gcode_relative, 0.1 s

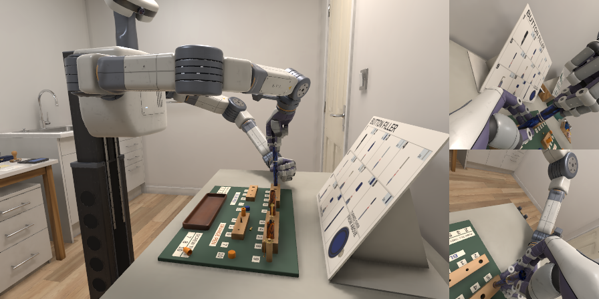R 542 32 964, 3 -2 -100, -41 91 -3, 9, tips 14 32 124, 24 56 126, 7 55 125, -10 40 59, -21 40 53. L 546 36 886, -39 -92 0, -92 39 0, 9, tips 15 -35 125, 24 -59 125, 6 -59 125, -10 -43 56, -22 -41 51. Base. Camera 570 -825 1121, -22 96 -18, 97 22 -3

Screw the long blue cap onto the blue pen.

T1 G91 G1 X0.0 Y0.0 Z0.0 A0.3 B-0.1 C-9.3 S0.0
T1 M100 (ring) 0.1 0.5 -1.0
T2 G91 G1 X0.0 Y0.0 Z0.0 A0.0 B0.0 C0.0 S0.0
